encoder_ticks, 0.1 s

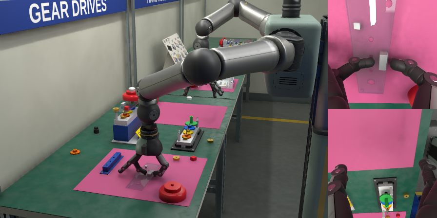R joints 118 51 -122 127 -72 8 -17, 426 -250 136, 0 0 -100, -100 0 0, 126, tips 0 -74 146, 23 102 129, 0 73 147, -23 103 129. L joints 95 58 -118 102 -66 -2 130, 488 356 6, 0 0 -100, -100 6 0, 23, tips 0 21 129, 23 -101 130, 0 -20 130, -23 -103 129. Torso joints 719. Base. Camera 115 1469 642, 26 -91 -32, -96 -27 -1
3385,2627,665,3491,1226,2136,1851,126,0,-74,146,23,102,129,0,73,147,-23,103,129,3126,2702,706,3205,1300,2021,3521,23,0,21,129,23,-101,130,0,-20,130,-23,-103,129,719,0,0,2048

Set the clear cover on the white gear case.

3381,2633,664,3507,1227,2126,1861,126,0,-72,146,23,103,129,0,70,147,-23,103,129,3126,2702,706,3206,1300,2021,3522,20,0,18,128,23,-103,129,0,-17,130,-23,-102,129,718,0,0,2048
